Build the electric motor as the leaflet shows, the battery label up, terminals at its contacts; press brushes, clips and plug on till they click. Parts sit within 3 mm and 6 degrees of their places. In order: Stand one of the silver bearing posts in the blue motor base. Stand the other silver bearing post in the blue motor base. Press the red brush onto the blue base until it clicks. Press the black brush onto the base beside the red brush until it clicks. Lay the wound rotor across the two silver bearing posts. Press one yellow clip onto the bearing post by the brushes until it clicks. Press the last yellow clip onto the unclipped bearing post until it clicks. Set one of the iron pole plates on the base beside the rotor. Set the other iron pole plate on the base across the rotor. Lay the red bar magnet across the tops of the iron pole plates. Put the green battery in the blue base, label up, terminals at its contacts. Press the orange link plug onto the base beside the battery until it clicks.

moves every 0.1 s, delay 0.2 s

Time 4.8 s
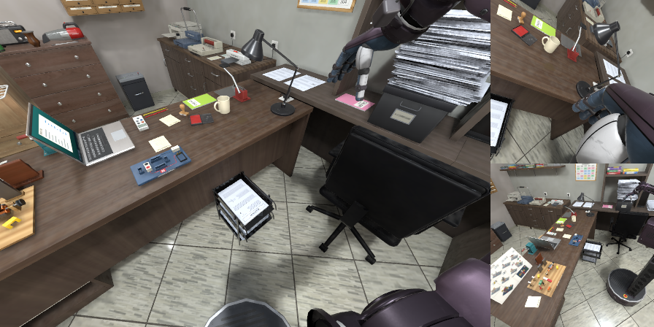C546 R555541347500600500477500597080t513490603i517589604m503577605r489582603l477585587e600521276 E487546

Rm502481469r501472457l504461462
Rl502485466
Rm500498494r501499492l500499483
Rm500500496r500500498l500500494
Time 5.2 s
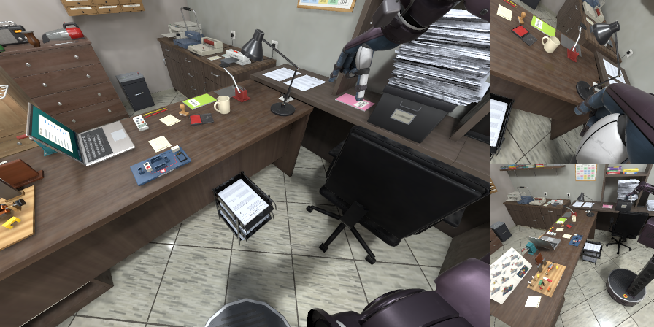C546 R555541347500600500477500597060t513489603i513588604m505537566r491534559l482532557e600521276 E487546

R495502500t500510501i500489501r500500498l500500496
R488507499t500512501i500488501e500504505
R478514498t500515501i500487501e498505509
R468522498500499500500t500512500i500490500l501500500e495504513
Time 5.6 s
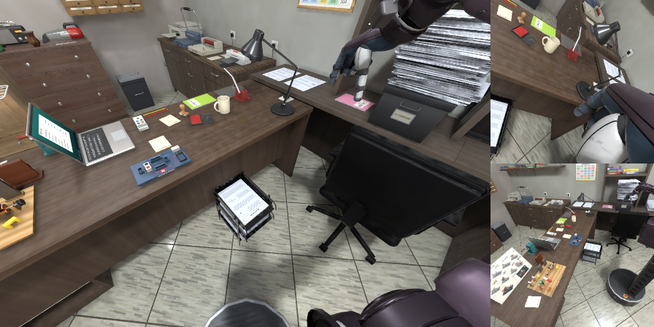C546 R553542347500600500477500597048t513497605i513579606m505537563r491534556l482533550e600521277 E487546

R460527498t500505500i500499500e491502516
R454530498500498500500t500510500i500490500m500500499r500500499l501500499
R451532497500498500500t500503500i500498500m500499500l500499500
R450533497500498500500t500503500i500497500m500499500l500499500
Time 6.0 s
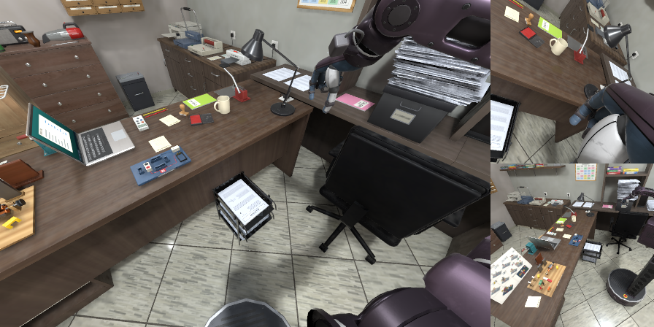C546 R541551347500600500476500597035t513507605i513572606m505537563r492534556l482533550e598522281 E487546

R450534496500498501500t500505499i500494499m500500501l500500501
R450534496500497501500t501519497i502479496m500500498r500501498l500501499e473498528
R450534497t500505499i500495499m500501500r500501500l500501500e469501530
R451533497501498500500t500496500i500506500r500500501e465501530
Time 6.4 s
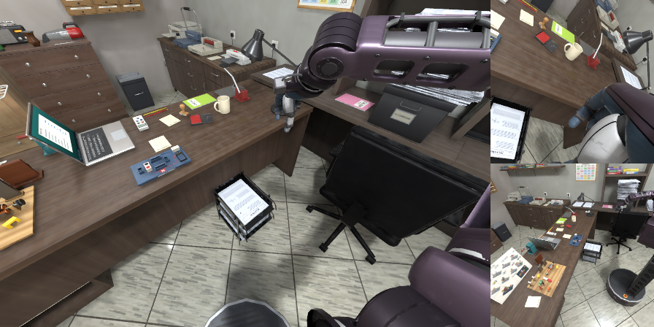C546 R519566345500600500473500596020t513516604i513561605m505536562r492534555l482533550e586518293 E487546

R450534497501497500500i499512502m500500501e461501528
R450533497i499507501e458503527
R451534497500497501500e455506526
R451533497500497501500
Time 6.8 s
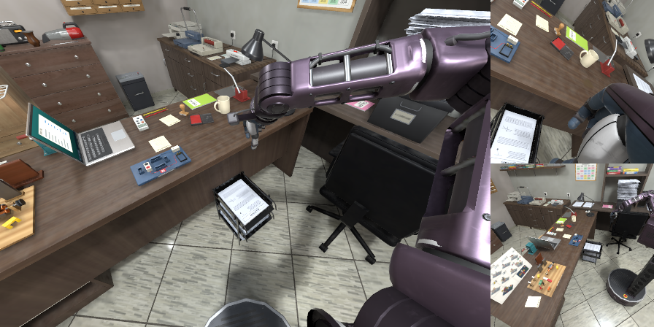C546 R499580344501600500470500595026t513513604i513566605m505537562r492534556l482533550e570519305 E487546

R451533497
R451533497501498500500
R451533497501498500500
R451533497501497500500e450521512
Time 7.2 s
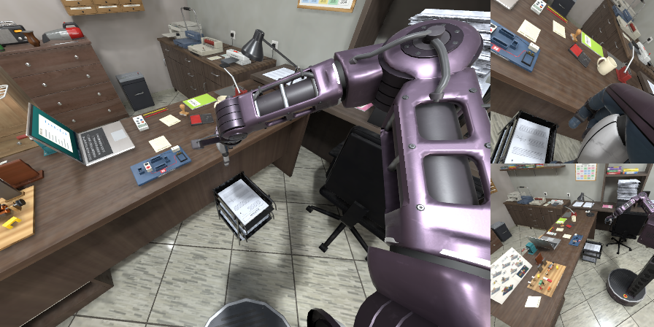C546 R480594343500600500467501594026t513512604i512566605m505536562r492534556l482533550e551524314 E487546

R451533497e452527510
R451533497501498500500e456536509
R451533497500498501500e456537505
R451534498500498501500
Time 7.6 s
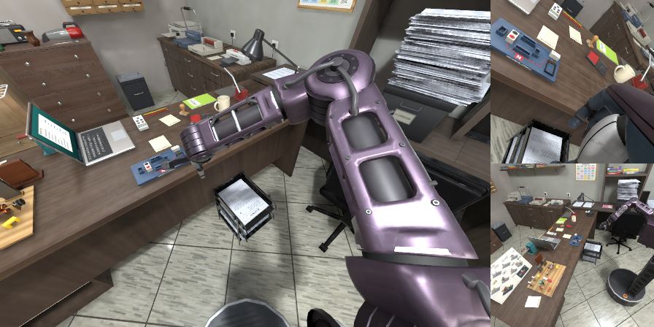C546 R461607342501600500464500593026t513512604i512566605m505536562r492534556l482533550e532535318 E487546

R454531498501498500500
R458528498e462534493
R466523498e473534493
R476517499
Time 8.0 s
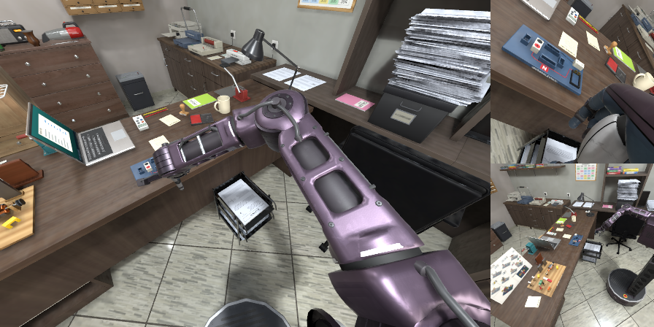C546 R442620340501600499461501592026t513512604i512566605m505536562r492534556l482533550e514549317 E487546

R486510500
R494503500
hold
R500500500
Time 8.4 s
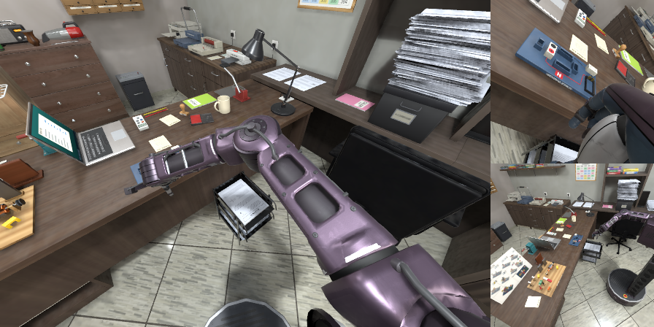C546 R435625340501600500461500592026t513512604i512566605m505536562r492534556l482533550e508556315 E487546

Re504510501
hold
hold
hold
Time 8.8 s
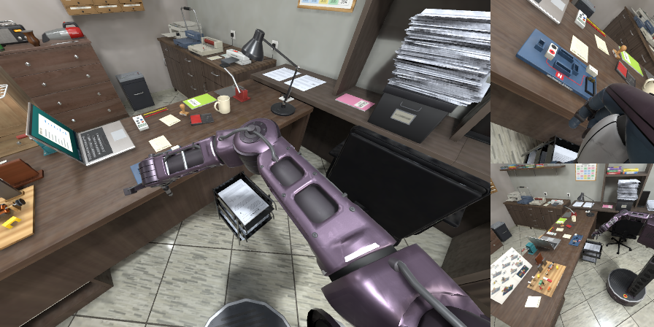C546 R435625340500600500461500592026t513512604i512566605m505536562r492534556l482533550e509558315 E487546

hold
hold
R500499498
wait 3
B500501500
B502505501
B504511503
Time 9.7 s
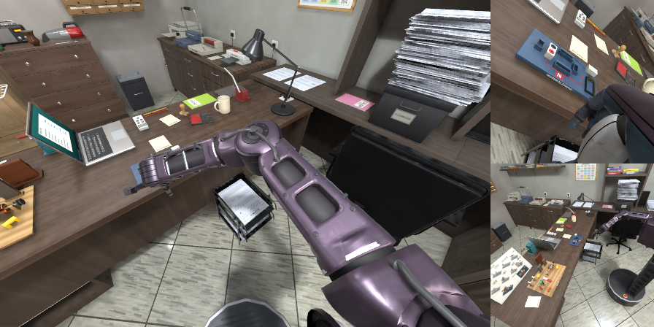C546 R435625340500600500461500592026t513512604i512566605m505536562r492534556l482533550e509558315 E487546

B506517504
B507524506
B509530507
B511535509
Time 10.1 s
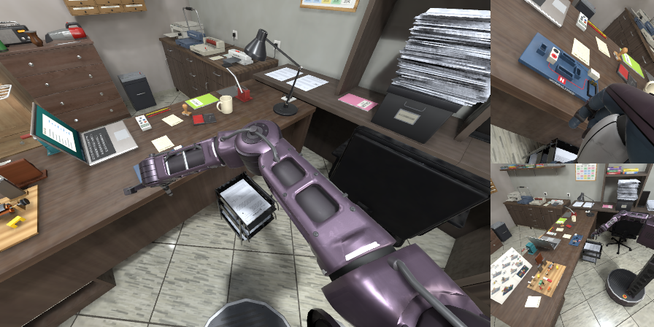C546 R435625340500600500461500592026t513512604i512566605m505536562r492534556l482533550e506558315 E487546

B513541510
B514546512
B516551513
B517555514
